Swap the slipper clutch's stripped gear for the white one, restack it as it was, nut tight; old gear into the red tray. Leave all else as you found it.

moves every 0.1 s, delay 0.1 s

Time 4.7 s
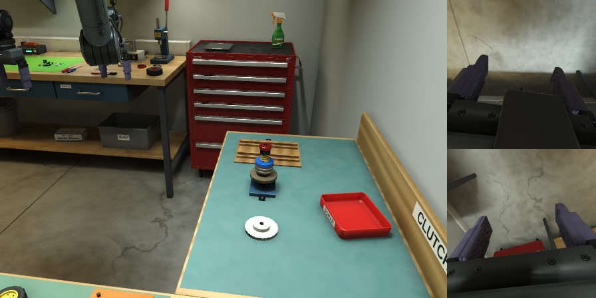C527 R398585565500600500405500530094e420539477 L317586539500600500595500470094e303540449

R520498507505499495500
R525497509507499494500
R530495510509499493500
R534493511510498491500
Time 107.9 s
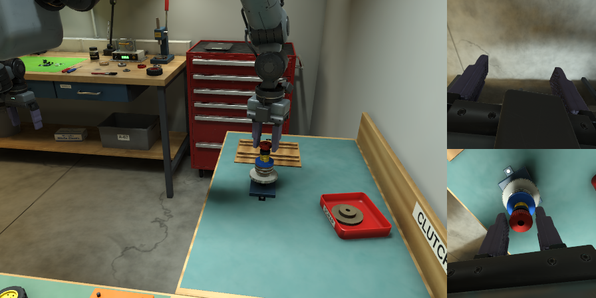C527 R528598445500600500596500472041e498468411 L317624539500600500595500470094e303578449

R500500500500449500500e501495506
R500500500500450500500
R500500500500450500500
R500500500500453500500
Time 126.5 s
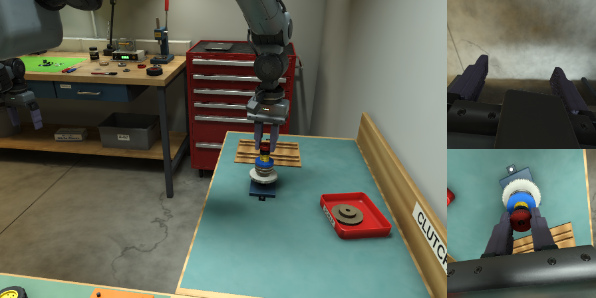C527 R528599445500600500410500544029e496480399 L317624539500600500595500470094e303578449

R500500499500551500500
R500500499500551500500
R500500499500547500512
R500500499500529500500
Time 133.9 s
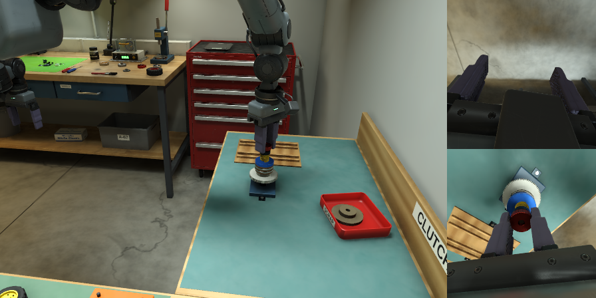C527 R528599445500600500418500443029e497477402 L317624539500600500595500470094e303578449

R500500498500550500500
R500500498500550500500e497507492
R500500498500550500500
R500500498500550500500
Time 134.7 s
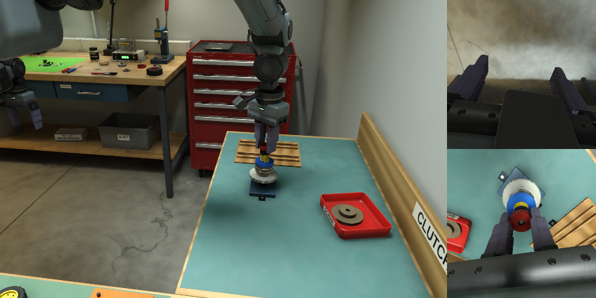C527 R528599445501600500440500580029e496482398 L317624539500600500595500470094e303578449

R499500498500536501500
R499500498500533501500
R499500499500521500500
R500500499500509500500
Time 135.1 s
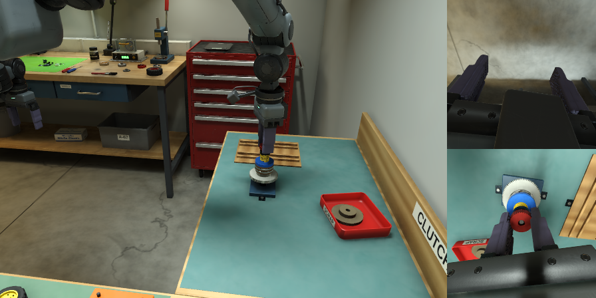C527 R528599445500600500487500599029e495484397 L317624539500600500595500470094e303578449

hold
hold
R500500498500503500521
hold
hold
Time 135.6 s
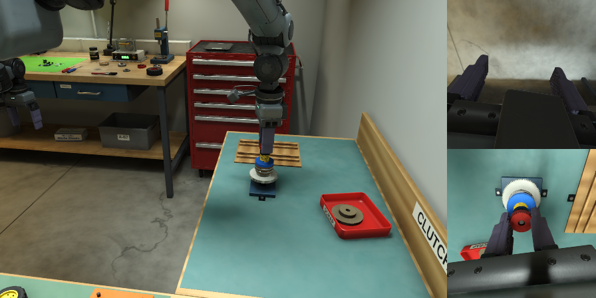C527 R528599445500600500493500600029e495484397 L317624539500600500595500470094e303578449

hold
R500500501
hold
R500498501500500500540
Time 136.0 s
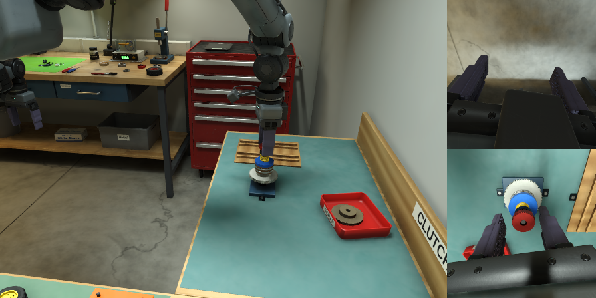C527 R528599445500600500495500600050e495484396 L317624539500600500595500470094e303578449

R499492500500500500540
R498483500500500500530
R495474501
R490468501
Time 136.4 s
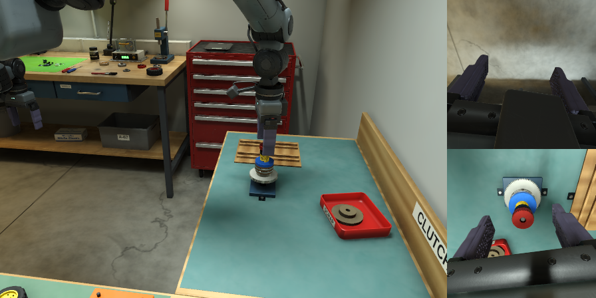C527 R528595445500600500495500600090e494483395 L317624539500600500595500470094e303578449

R482467502500499500500e485492484
R475471503e485493485
R470478504500499500500
R469485504
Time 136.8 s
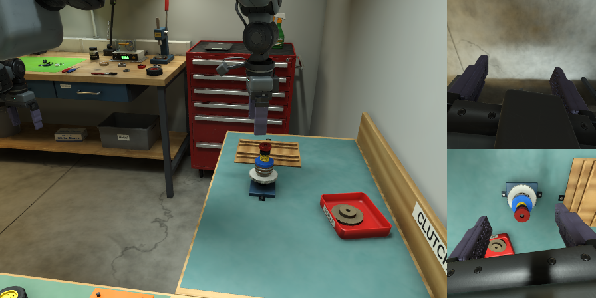C527 R519580446501600500494500600094e486477388 L317624539500600500595500470094e303578449

R474492504500499501500
R482496503
R491498501
R498500500
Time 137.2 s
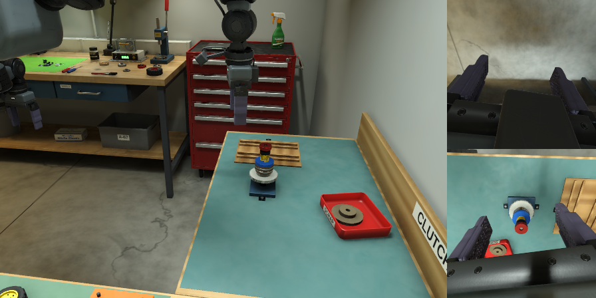C527 R509577448500600500493500600094e484476386 L317624539500600500595500470094e303578449

hold
hold
hold
hold
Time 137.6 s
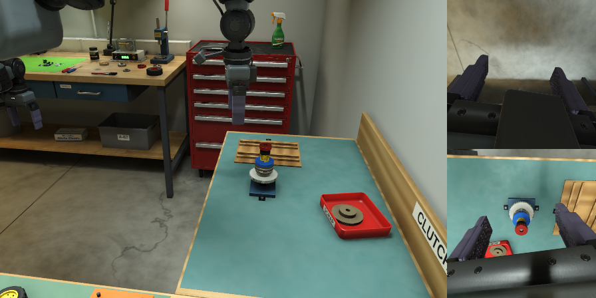C527 R508577448500600500493500600094e484476386 L317624539500600500595500470094e303578449

hold
hold
hold
hold
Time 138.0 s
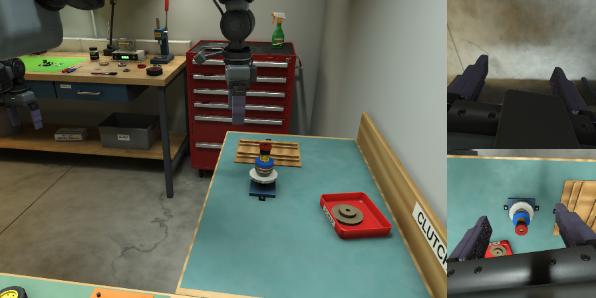C527 R508577448500600500493500600094e484476386 L317624539500600500595500470094e303578449

hold
hold
hold
hold
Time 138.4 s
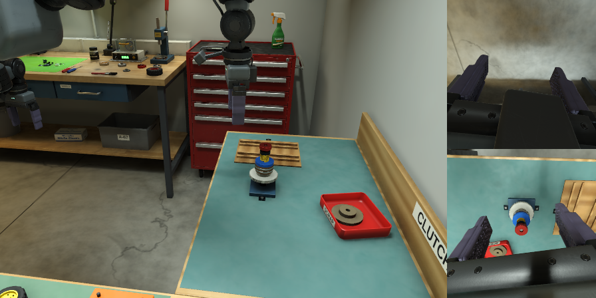C527 R508577448500600500493500600094e484476386 L317624539500600500595500470094e303578449

done
